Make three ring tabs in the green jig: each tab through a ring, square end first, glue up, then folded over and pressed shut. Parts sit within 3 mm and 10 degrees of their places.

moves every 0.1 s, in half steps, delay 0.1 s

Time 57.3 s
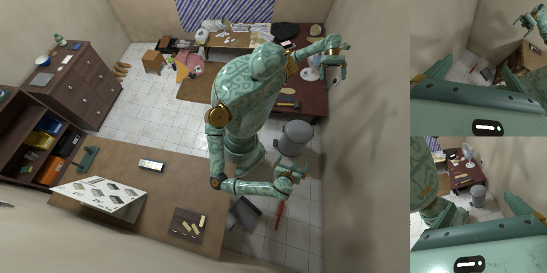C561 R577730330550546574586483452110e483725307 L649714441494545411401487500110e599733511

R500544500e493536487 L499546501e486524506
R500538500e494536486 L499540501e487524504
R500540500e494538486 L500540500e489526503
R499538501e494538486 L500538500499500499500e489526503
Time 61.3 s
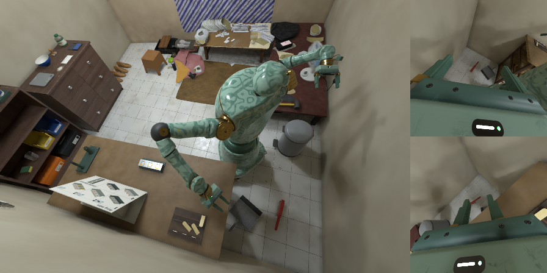C561 R485750278556570455427515434038e425665350 L649728442494545411401487500110e595741512

R430506469507538510500
R430504469506538508500
R430504469507538507500
R430504469507536507500
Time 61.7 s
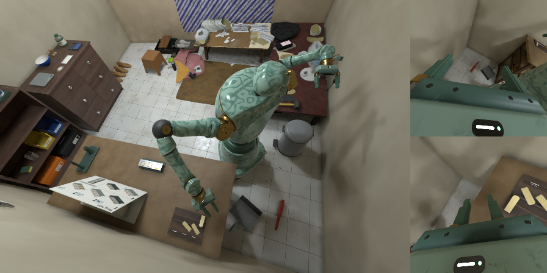C561 R470751271537575445410514458038e430658349 L649728442494545411401487500110e595741512

R430504469506536508500
R430504469506538508500
R430504471507538510500
R433504471507536510500
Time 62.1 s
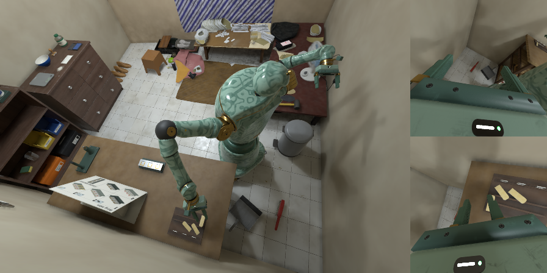C561 R455752264517580442402509485038e437653343 L649728442494545411401487500110e595741512

R437504473506536508500
R446504478507538507500
R453504482507536507500
R457506481506532508500
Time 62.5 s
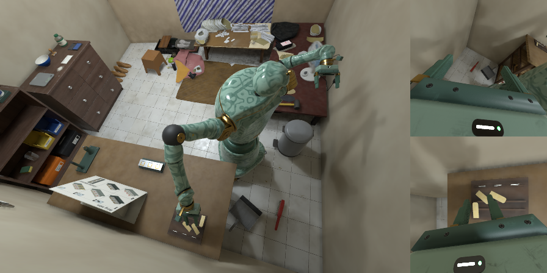C561 R443753259496583445401504512038e448650333 L649728442494545411401487500110e595741512

R454512478504528507500
R449530464501518504500
R450548451
R463554455
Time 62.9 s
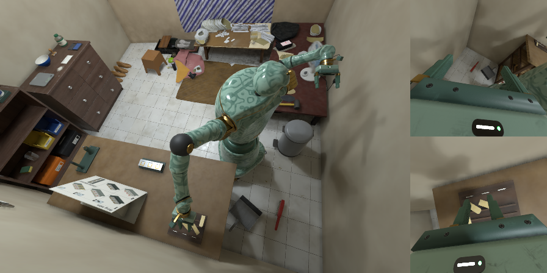C561 R432760252486584447403501526038e451656323 L649728442494545411401487500110e595741512

R481548468
R494534477
R497524483500500500500
R498512490
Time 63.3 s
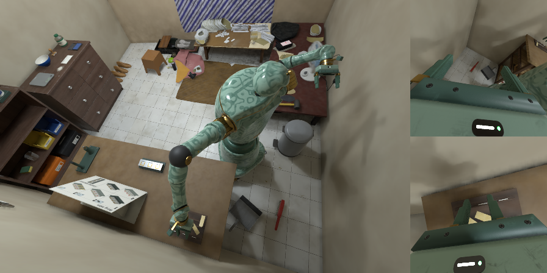C561 R430768246486584448403501526038e449664317 L649728442494545411401487500110e595741512

hold
hold
hold
R499514504
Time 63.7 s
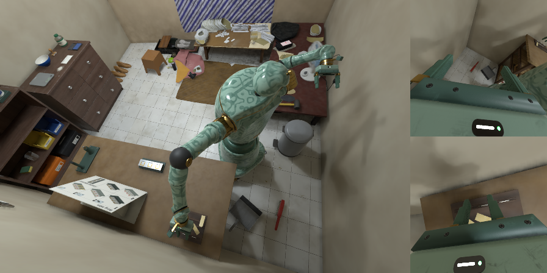C561 R430769245486584448403501526038e449665317 L649728442494545411401487500110e595741512

R496528507
R494532509500498500500
R496528507
R497524506
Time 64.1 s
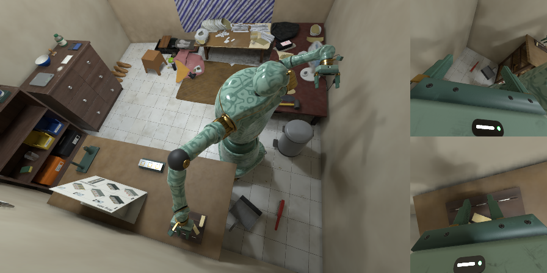C561 R429775247487584448403500525038e445669317 L649728442494545411401487500110e595741512

R499518501
hold
hold
hold
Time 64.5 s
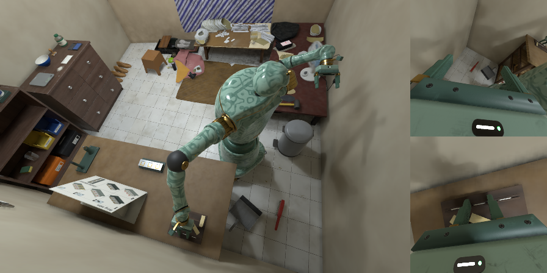C561 R428777247487584447403500525038e444671316 L649728442494545411401487500110e595741512

hold
R499500501499500501483
hold
hold
hold
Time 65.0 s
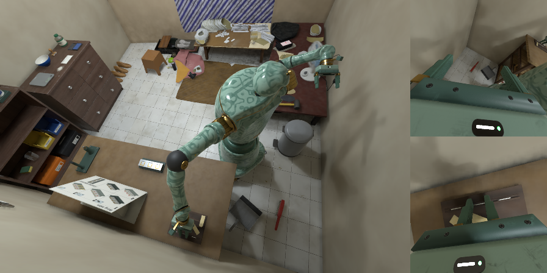C561 R428777247486584447403500525026e444671317 L649728442494545411401487500110e595741512

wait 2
R500486500
R500470503
R496450510
R488440521
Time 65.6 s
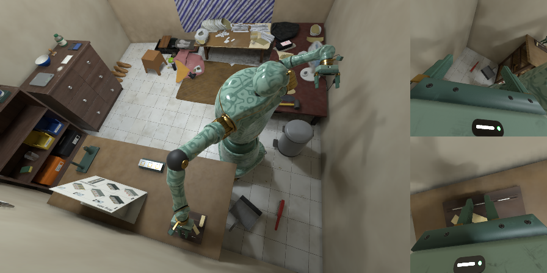C561 R428773248486584447403500525027e445666319 L649728442494545411401487500110e595741512

R470452549501500499500
R454472576501500496500
R445488589500500494500
R445496591499500496500
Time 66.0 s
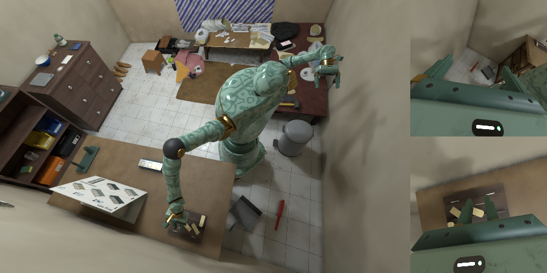C561 R423764257487584447403501525027e441660328 L649728442494545411401487500110e595741512

R446500593500500497500
R445500594500500497500
R443498593501500496500
R443498593501500496500
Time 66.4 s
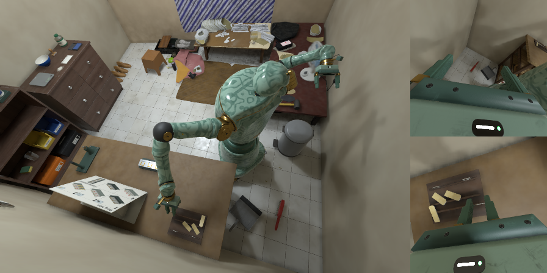C561 R411763277489583446403504525027e429660349 L649728442494545411401487500110e595741512

R445498591500500497500
R445498591499500496500e483510587
R448498588e490508577
R450498583500500497500e495508568
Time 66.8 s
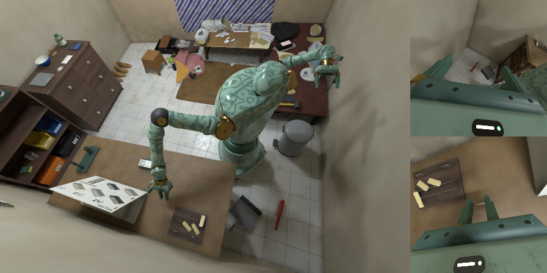C561 R397762299492583445404508525027e423662373 L649728442494545411401487500110e595741512

R454498576501500496500e502500541
R457498570e510486507
R459496566500500497500e511482491
R459496566e507490496
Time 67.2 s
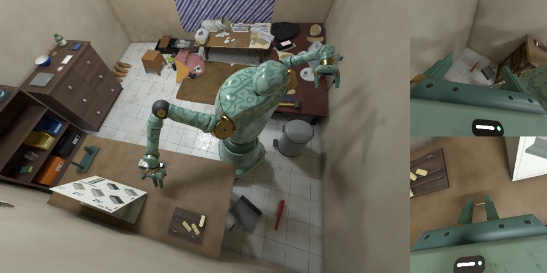C561 R389762313494584445404510525027e424662378 L649728442494545411401487500110e595741512

R456496571499500499500e501498501
R452498579499500499500e497506509
R448498586500500497500e492514514
R446498587500500497500e490520516
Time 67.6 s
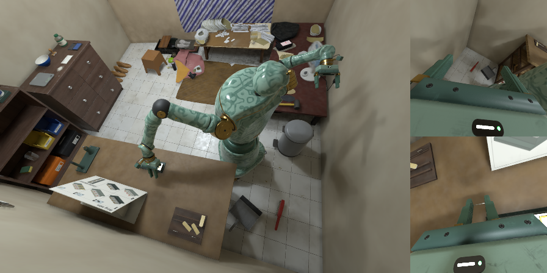C561 R378761331496583444404512525027e424662380 L649728442494545411401487500110e595741512

R449500587499500496500e485524507
R455502578
R463512559500500497500
R475522540501500499500
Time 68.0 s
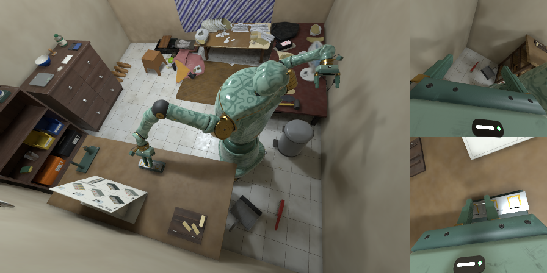C561 R368761347498582443404515525027e421666382 L649728442494545411401487500110e595741512

R488526519
R496524504
R500516500
hold
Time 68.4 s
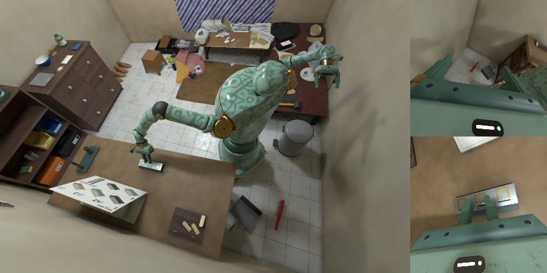C561 R365766352499583444404515525027e419672385 L649728442494545411401487500110e595741512

hold
hold
R501504501500498500500
R504510504501498501500
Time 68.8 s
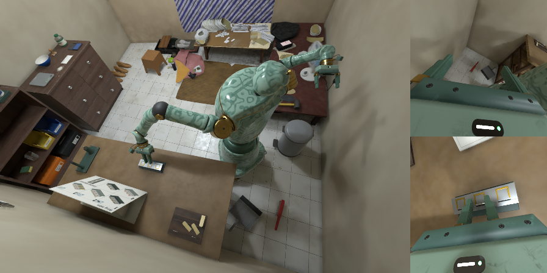C561 R365767352498583444404515525027e419672385 L649728442494545411401487500110e595741512

R503510503
R501508501
R499508501
R500506500
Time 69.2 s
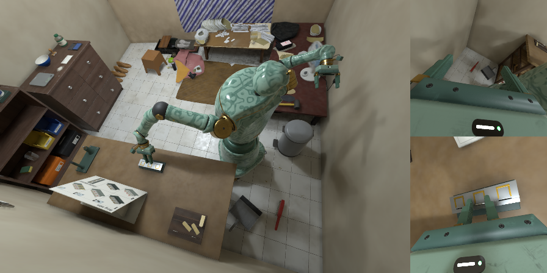C561 R365769353498583444404514524027e418674385 L649728442494545411401487500110e595741512

R500504500
hold
hold
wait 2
R497500500500500503500
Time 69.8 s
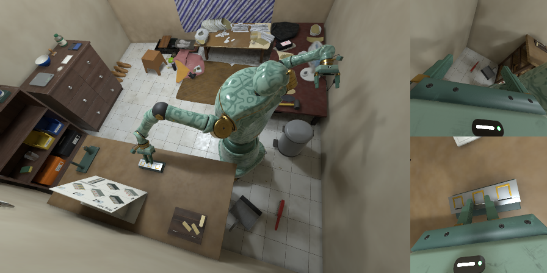C561 R365770353498583444404514524027e418674386 L649728442494545411401487500110e595741512

R497502500502500510500
R500504500504500515500
R500504500505500518500e509484506
R500504500505500518500e508484497
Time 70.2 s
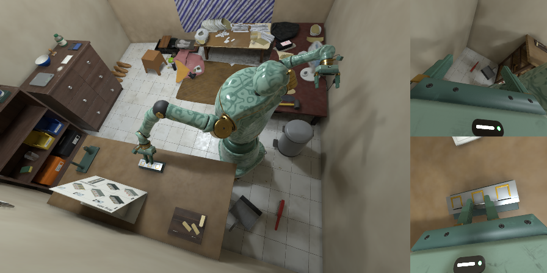C561 R365770353491584446403506525027e419672387 L649728442494545411401487500110e595741512

R500502500503500511500
hold
hold
hold
R500500500500500500511
